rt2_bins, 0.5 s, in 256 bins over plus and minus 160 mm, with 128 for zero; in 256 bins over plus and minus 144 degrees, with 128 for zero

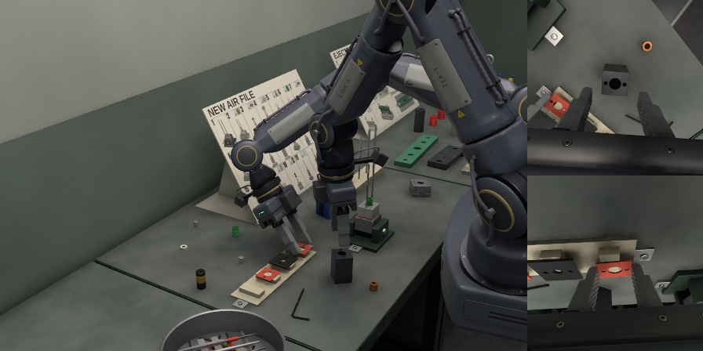R 478 6 28, -57 8 -82, -13 -99 0, 37. L 375 63 108, -8 -5 -100, -50 87 0, 53. Base. Camera 77 1126 721, 36 -84 -41, -92 -39 -2

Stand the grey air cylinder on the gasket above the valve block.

0 126 120 158 128 128 128 178 128 128 128 128 128 128 132 128 128 128
